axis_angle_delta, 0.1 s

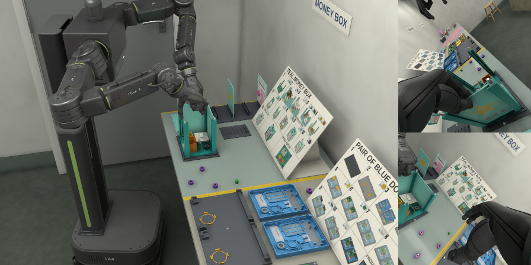R 434 -329 312, 0 0 -100, 88 48 0, 61, tips 13 2 104, 20 77 105, 5 76 105, -9 34 55, -18 33 50. L 414 -30 165, 6 -4 -100, -40 92 -6, 0, tips 12 -33 105, 20 -43 106, 5 -45 106, -9 -36 47, -18 -35 43. Base. Camera 538 -1541 1092, -5 82 -58, 100 5 -2

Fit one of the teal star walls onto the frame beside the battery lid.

right position: 0.0 0.0 0.0; rotation: -0.87 -0.48 0.09 0.1; gripper: 6.1; thumb: 0.0 0.0 0.1; index: 0.0 0.0 0.0; middle: 0.0 0.0 0.0; ring: 0.0 0.0 -0.1; little: 0.0 0.0 0.0
left position: 0.0 0.1 -0.2; rotation: 0.13 0.09 0.99 0.5; thumb: 0.3 -1.7 -0.6; index: -0.1 0.4 -0.2; middle: -0.1 0.7 -0.4; ring: 0.0 0.1 0.0; little: 0.0 0.0 0.0
